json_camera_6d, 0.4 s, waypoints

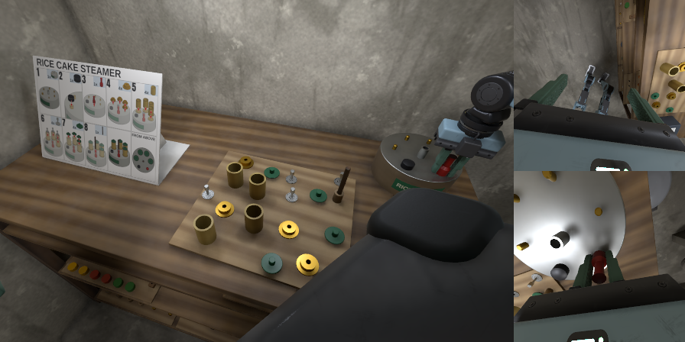R 465 -4 619, 0 71 71, 90 32 -31, 24. L -292 142 202, 0 71 71, 62 -56 55, 110. Base. Head -36 45. Camera 535, 0 -71 -71
{"right": {"position": [0.465, -0.004, 0.619], "rotation": [0.445, -0.632, 0.635, 0.896, 0.316, -0.313], "gripper": 0.024}, "left": {"position": [-0.292, 0.142, 0.202], "rotation": [-0.785, -0.436, 0.441, 0.620, -0.556, 0.554], "gripper": 0.110}, "base": [0.000, 0.000, 0.000], "head": [-0.630, 0.786]}

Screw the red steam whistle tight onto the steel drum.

{"right": {"position": [0.465, -0.006, 0.620], "rotation": [0.984, -0.124, 0.131, 0.180, 0.697, -0.694], "gripper": 0.015}, "left": {"position": [-0.291, 0.142, 0.203], "rotation": [-0.776, -0.446, 0.447, 0.631, -0.550, 0.547], "gripper": 0.110}, "base": [0.000, 0.000, 0.000], "head": [-0.617, 0.783]}
